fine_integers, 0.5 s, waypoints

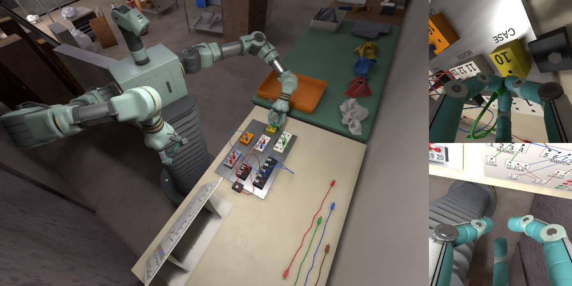R 437 -120 400, 0 0 -100, 0 -100 0, 23, tips 0 -19 146, 17 9 147, -17 10 147. L 402 489 79, 19 -51 -84, -29 79 -54, 9, tips 0 15 147, 11 0 143, -11 0 143. Base. Camera 858 -158 947, -53 28 -80, 58 81 -10
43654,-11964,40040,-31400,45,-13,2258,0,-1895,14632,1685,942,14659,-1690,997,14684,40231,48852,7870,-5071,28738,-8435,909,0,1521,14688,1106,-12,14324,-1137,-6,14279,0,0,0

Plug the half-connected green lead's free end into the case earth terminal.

43675,-11940,40033,-31394,45,-16,2266,0,-1903,14632,1697,938,14655,-1658,979,14669,40246,48784,6983,-4985,28341,-9237,0,0,1416,14655,-491,253,13440,525,297,13365,9,-10,-2
